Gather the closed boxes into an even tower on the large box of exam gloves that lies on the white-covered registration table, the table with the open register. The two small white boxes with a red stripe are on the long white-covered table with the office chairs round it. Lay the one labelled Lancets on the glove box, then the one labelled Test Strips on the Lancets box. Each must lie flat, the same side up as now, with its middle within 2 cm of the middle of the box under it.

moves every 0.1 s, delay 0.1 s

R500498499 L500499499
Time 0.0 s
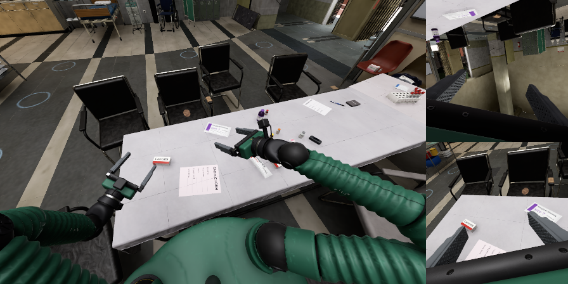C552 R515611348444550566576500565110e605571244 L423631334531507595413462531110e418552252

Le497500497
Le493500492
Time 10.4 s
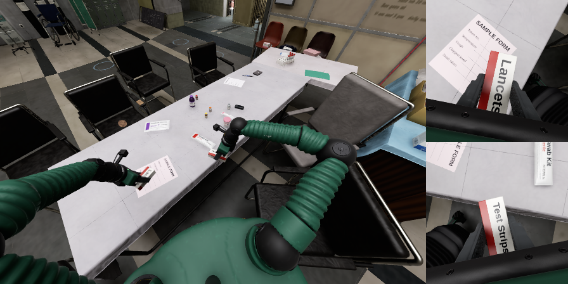C552 R506663359471595512539500592040e590586310 L415663327517593532588501452045e421549249

B491500484
hold
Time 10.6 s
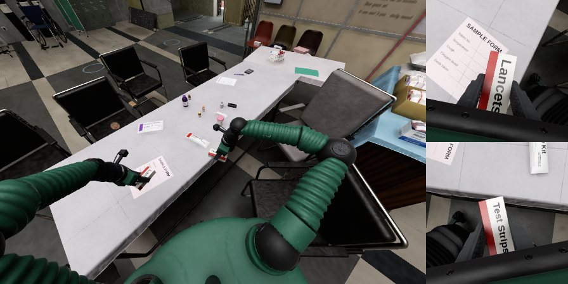C552 R506663359471595512539500592040e590586310 L415663327517593532588501452045e421549249

B499500499
B499500498
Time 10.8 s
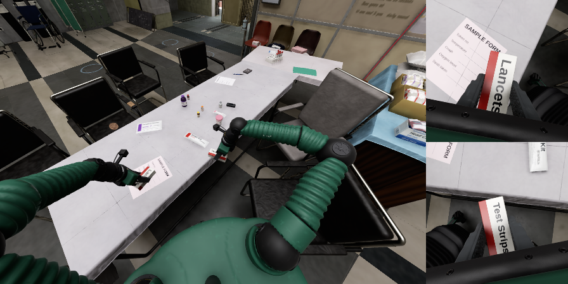C552 R506663359471595512539500592040e591586309 L415663327517593531588500452045e422549248

B498500496
B496500494
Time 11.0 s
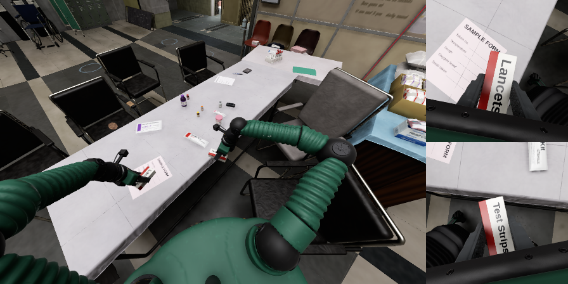C552 R506663359471595512539500592040e591586309 L416663327517593531588500452045e423549248

B495500492
B495500490
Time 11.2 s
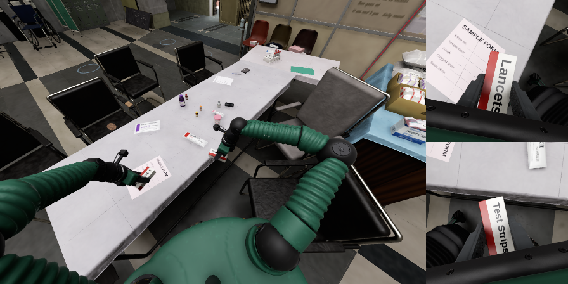C552 R506663359471595512539500592040e591585309 L416663327517593532588500452045e423549248

B494500489
B493500488
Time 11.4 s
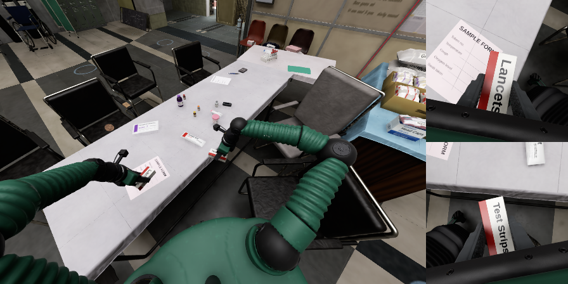C552 R506663359471595512539500592040e591585309 L416663327517593531588500452045e422549248

B492500487
B491500486
